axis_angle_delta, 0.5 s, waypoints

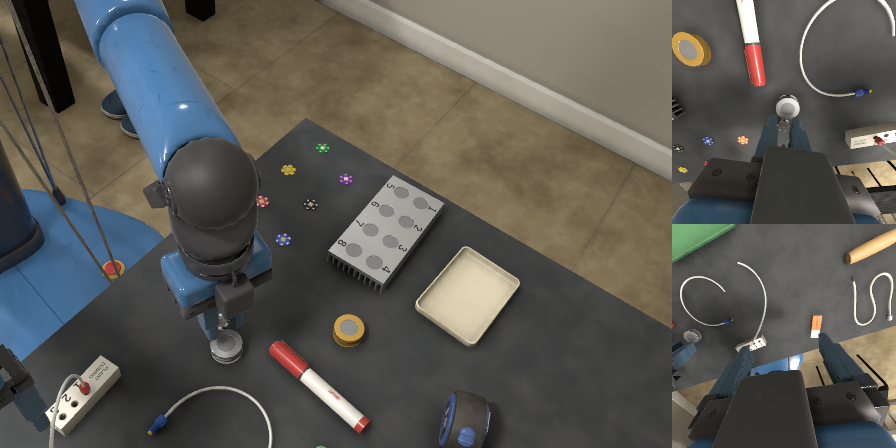R 615 -204 155, 0 0 -100, 0 -100 0, 94. L 595 48 43, -1 0 -100, -20 -98 0, 20. Camera 892 -164 678, -38 49 -78, 71 70 10

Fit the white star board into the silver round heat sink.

right position: -0.1 0.1 0.1
left position: 1.7 -0.6 -1.1; rotation: -0.35 -0.93 0.06 0.5; gripper: 1.8
